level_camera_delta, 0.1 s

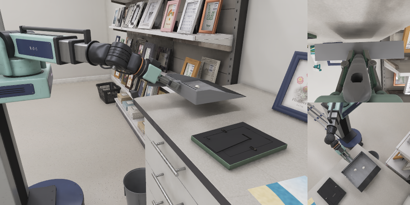R 70 224 767, 80 51 32, -37 0 93, 22. Base. Camera 1225, 0 36 93, 100 1 0

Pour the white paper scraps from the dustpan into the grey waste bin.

R498497500500500499478
